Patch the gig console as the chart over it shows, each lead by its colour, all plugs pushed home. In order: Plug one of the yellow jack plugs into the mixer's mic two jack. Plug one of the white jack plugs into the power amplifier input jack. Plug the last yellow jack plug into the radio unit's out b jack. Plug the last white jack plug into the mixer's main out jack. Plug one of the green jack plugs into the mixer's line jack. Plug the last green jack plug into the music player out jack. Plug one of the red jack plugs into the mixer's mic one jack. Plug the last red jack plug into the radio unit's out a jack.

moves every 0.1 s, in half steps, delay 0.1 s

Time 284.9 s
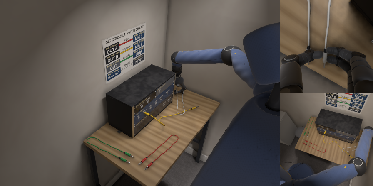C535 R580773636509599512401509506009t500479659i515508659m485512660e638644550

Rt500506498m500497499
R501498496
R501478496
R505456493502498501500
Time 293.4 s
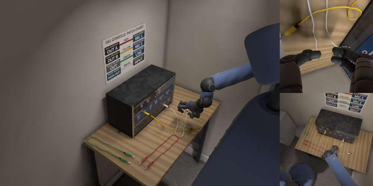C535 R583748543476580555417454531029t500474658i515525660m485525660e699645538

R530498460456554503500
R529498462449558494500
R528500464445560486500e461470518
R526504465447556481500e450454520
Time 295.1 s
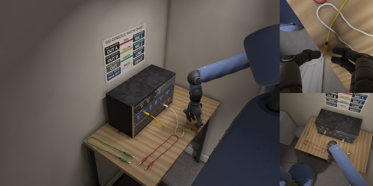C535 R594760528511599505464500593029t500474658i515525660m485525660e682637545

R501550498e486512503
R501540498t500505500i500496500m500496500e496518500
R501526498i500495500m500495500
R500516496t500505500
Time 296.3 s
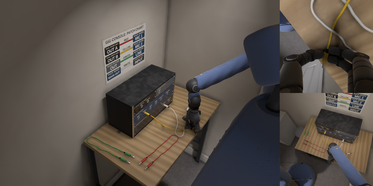C535 R595773528511599505464500593009t500482658i515515658m485513660e677639546

Rt500506497i500496499m500494497
Rt500513492i500491496m500489493
Rt500518489i500486494m500485491
hold
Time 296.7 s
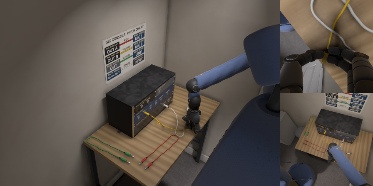C535 R595773528511599505464500593005t500485657i515514658m485511659e677639546

R500496496t500517490m500485492
R500476496500498500500
R495450496504494501500i500487494
R483422494514478509500t500517489m500484491
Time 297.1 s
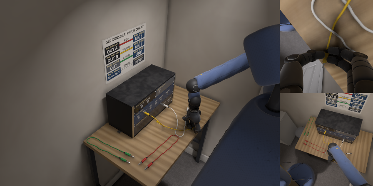C535 R595772528511599505463500593004t500485658i515513658m485511660e678638546

R468412488525460518500e535464492
R456416486539444521500t500516490m500485492e529472491
R450428486546438519500t500517490m500484492e518486496
R443436487548434514500t500518489i500486493m500484491e507500498
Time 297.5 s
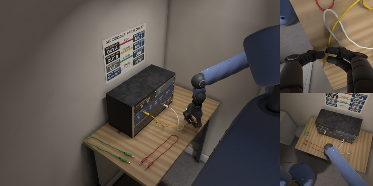C535 R589756527497597523442480579004t500485658i515512659m485511660e683631545

R440438489547432505500e492504504
R435442486544430495500m500483491e472498507
R430438487543428488500e465488513
R426440487537428480500e460482511
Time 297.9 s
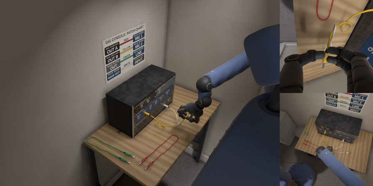C535 R576743526475585546415458533004t500485658i515512659m485511660e678630546

R424442487530428471500e457472507
R423446489521430465500
R425448489515430461500
R428452493503432456500
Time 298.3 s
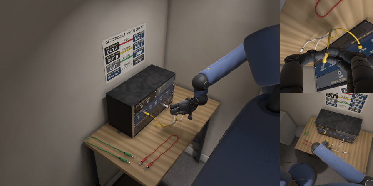C535 R560731524466580549406474477004t500485659i515512659m485511660e666623548

R430458493491432454500e468452499
R431464496481434454500e460456498
R432470498474438456500e447464500
R432478505470444461500e438474500
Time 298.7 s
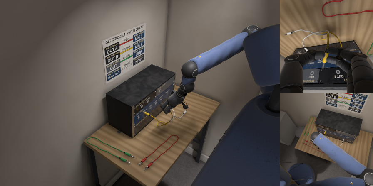C535 R544723523476593527429502430004t500485659i515512659m485511660e652611549

R431484513472452471500e432486500
R441494521481470482500e446494501
R455502524
R477504515498498499500
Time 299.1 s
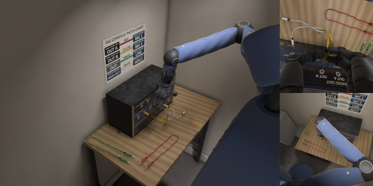C535 R533721525488599507451500413004t500485659i515512659m485511660e642608549

hold
Ri500487493m500484491
Rt500515491i500490495m500487493
Rt500514492
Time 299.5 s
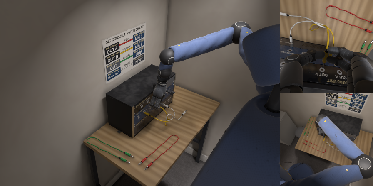C535 R530722527489599506452500412004t500485659i515512659m485511660e639609549

hold
R497498497
hold
hold
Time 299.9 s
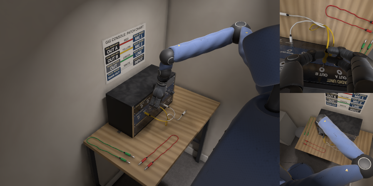C535 R530722527489599506452500412004t500485659i515512659m485511661e639609549

hold
R498496499501500498500
R495496502500504496500
R490496503498504495500
R490498505
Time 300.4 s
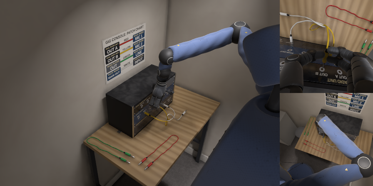C535 R529722528490599506451500413004t500485659i515512659m485511661e638608549

R492498505
R492498504500502500500
R492496504
R490496503
